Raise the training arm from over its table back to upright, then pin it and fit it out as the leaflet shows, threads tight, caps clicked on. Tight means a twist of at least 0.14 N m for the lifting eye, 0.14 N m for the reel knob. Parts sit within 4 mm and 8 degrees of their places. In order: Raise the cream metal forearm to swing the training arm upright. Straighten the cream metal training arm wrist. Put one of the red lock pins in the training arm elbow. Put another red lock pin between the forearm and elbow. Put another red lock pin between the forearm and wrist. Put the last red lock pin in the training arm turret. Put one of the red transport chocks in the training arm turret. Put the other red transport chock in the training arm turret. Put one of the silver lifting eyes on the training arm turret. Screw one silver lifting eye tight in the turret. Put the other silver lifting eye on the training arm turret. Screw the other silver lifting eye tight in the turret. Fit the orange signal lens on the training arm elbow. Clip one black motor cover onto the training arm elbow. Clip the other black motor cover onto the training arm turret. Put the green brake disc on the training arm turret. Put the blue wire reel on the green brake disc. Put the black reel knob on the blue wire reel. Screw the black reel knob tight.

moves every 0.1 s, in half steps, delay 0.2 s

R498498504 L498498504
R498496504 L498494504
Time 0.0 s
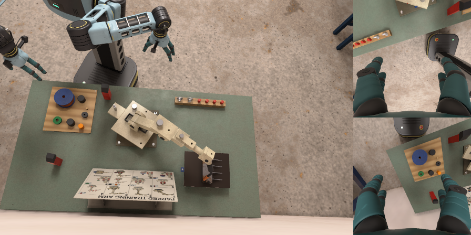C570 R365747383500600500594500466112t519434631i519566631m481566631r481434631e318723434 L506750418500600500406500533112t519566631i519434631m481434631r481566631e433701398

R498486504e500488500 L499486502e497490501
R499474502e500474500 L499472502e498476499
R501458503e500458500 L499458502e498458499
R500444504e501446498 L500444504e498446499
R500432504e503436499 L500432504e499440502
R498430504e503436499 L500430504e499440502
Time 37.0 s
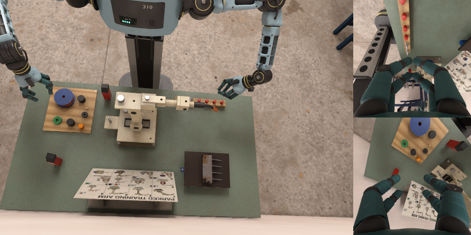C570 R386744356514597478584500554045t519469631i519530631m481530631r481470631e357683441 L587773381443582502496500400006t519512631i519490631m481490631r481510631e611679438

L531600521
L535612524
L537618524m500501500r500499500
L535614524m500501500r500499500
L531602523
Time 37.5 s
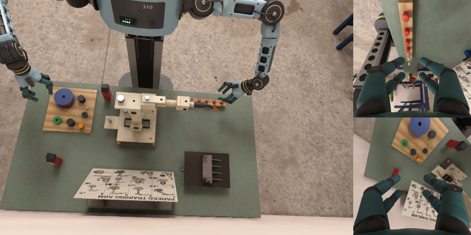C570 R386744356514597478584500554045t519469631i519530631m481530631r481470631e357683441 L593792384442581502496500400028t519522631i519478631m481477631r481523631e612685429

L525576517
L517554513
hold
L504514506
hold
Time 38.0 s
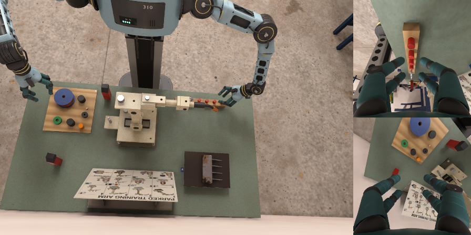C570 R386744356514597478584500554045t519469631i519530631m481530631r481470631e357683441 L598809387442582502496500400028t519522631i519478631m481478631r481522631e610696417

hold
hold
L500504502
L498510502
L498522502
L496532502
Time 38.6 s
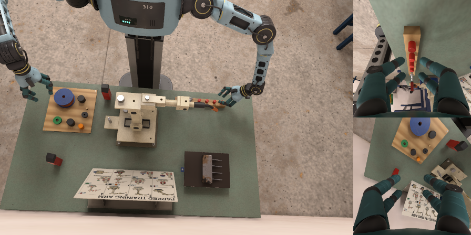C570 R386744356514597478584500554045t519469631i519530631m481530631r481470631e357683441 L599810388443582502497500400028t519522631i519478631m481478631r481522631e610698416

L496536502
L498536502t500497500i500503500m500503500r500497500
L500530502t500497499i500506498m500506498r500494498
L500522502t500497500i500503500m500502500r500498500
Lt500495499i500507498m500507498r500492498
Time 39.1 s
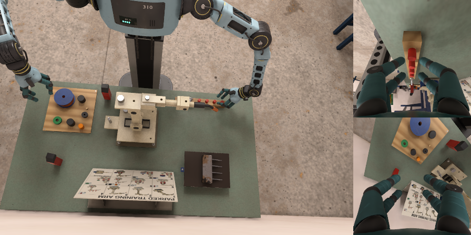C570 R386744356514597478584500554045t519469631i519530631m481530631r481470631e357683441 L598817388443582502496500400026t519521631i519479631m481480631r481520631e608703413

Lt500501501i500498501m500499501r500501501
L500502500t500496499i500507498m500507498r500493498
Lt500497501i500502501m500502501r500498501
Lr500497501
Lt500502500i500497501m500501501r500498501
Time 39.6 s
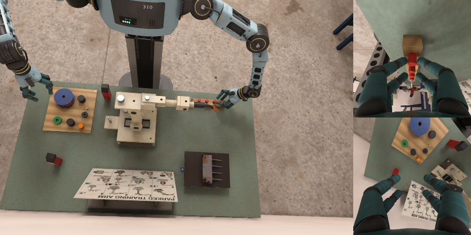C570 R386744356514597478584500554045t519469631i519530631m481530631r481470631e357683441 L598819388443582502497500400016t519517630i519485630m481485630r481514630e607705412

Lt500503500m500503501r500497501
Lr500496500
Lt500501500m500504500r500495500
Lm500505500r500495500
Lm500505500r500495500
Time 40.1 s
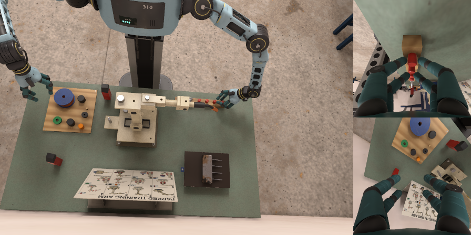C570 R386744356514597478584500554045t519469631i519530631m481530631r481470631e357683441 L598819388443582502497500400020t519519631i519482631m481488631r481510631e606706412

Lm500505500
Lt500497499i500504499m500503498r500496498
Lt500491497i500513496m500512494r500488494
Lt500496501i500504501m500503500r500498500
Lt500501500i500500501m500502499r500498499
Lt500495498i500509497m500510495r500489495
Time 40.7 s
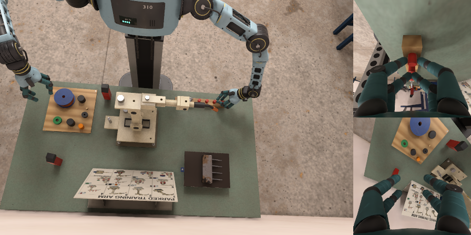C570 R386744356514597478584500554045t519469631i519530631m481530631r481470631e357683441 L598819388443582502497500400015t519516630i519485630m481493631r481505631e606706412

Lt500489495i500518491m500518490r500481489
Lt500487495i500521490m500521488r500478487
L498498502t500487495i500520490m500522488r500478487
L498492502
L500484502m500521488
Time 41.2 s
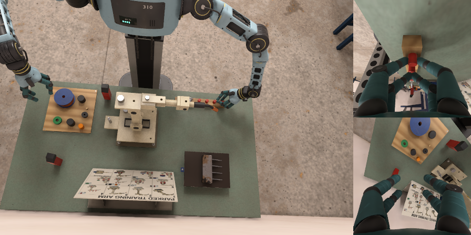C570 R386744356514597478584500554045t519469631i519530631m481530631r481470631e357683441 L598819388443582502497500400012t519515630i519487630m481494630r481505630e606706412

L500470502
L500456502500502500500
L500446502
L500442502
L500450502
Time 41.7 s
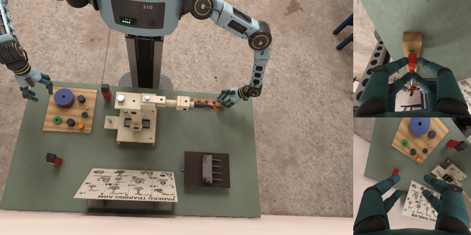C570 R386744356514597478584500554045t519469631i519530631m481530631r481470631e357683441 L598815388443582502496500400012t519515630i519487630m481494630r481505630e608702413

L500462502
hold
hold
hold
hold
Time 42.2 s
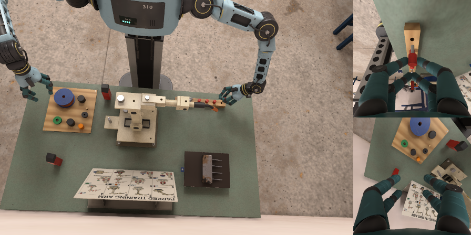C570 R386744356514597478584500554045t519469631i519530631m481530631r481470631e357683441 L598806388443582502496500400012t519515630i519487630m481494630r481505630e611695419

L492488506
L482476511
L463452516
L443430515
L422406508e508438578
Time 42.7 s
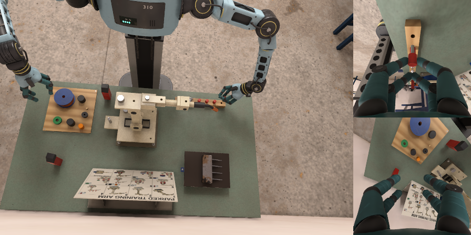C570 R386744356514597478584500554045t519469631i519530631m481530631r481470631e357683441 L597804388443582503496500400012t519515630i519487630m481494630r481505630e611693420

L408388498e500438582
L397378487
L391374479
L389372473
L386372469
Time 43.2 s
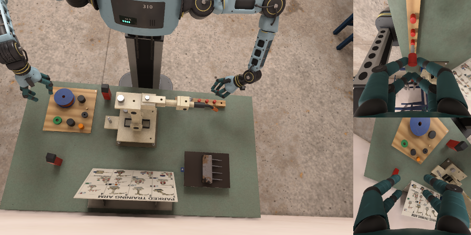C570 R386744356514597478584500554045t519469631i519530631m481530631r481470631e357683441 L580784388444583502496500400012t519515630i519487630m481494630r481505630e612681434

L386372467
L384374465500500504500
L384376463
L384378461
L382378460e510524465
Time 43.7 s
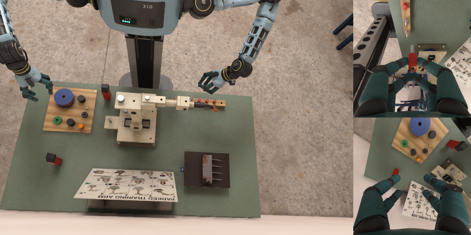C570 R386744356514597478584500554045t519469631i519530631m481530631r481470631e357682441 L558759381444583502496500400012t519515630i519487630m481494630r481505630e610674442

L382380458
L378380456
L376380454
L374384452
L373388450
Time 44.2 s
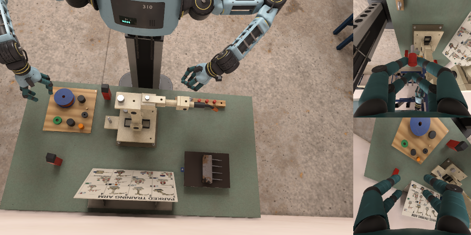C570 R386744356514597478584500554045t519469631i519530631m481530631r481470631e357683441 L534735373444583502496500400012t519515630i519487630m481494630r481505630e612678433

L371394450
L367400448e431530321
L365410446
L363424446
L365452446
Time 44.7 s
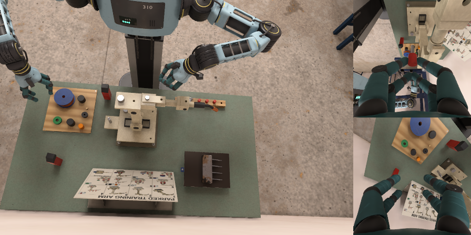C570 R386744356514597478584500554045t519469631i519530631m481530631r481470631e357683441 L509714362443582503496500400012t519515630i519487630m481494630r481505630e606689401

L371482450
L388524457
L410558466498498502500
L441576477
L465576486
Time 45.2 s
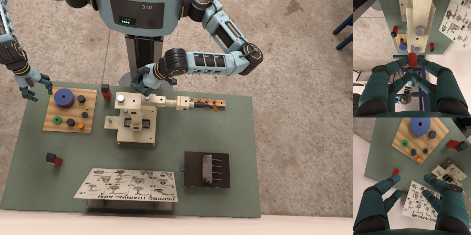C570 R386744356514597478584500554045t519469631i519530631m481530631r481470631e357683441 L484709351443582503495501400012t519515630i519487630m481494630r481505630e585689374

L486560495
L494540498
hold
L500510502
hold
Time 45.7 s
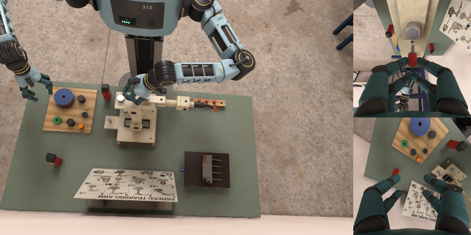C570 R386744356514597478584500554045t519469631i519530631m481530631r481470631e357683441 L478721348443582502496500400012t519515630i519487630m481494630r481505630e580694371

hold
hold
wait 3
L506498502
hold
hold
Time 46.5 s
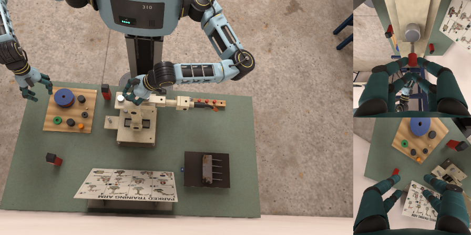C570 R386744356514597478584500554045t519469631i519530631m481530631r481470631e357683441 L478722348443582502496500400012t519515630i519487630m481494630r481505630e580695371

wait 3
L502500504
L502504504
L502508504
L502510502
L502512502
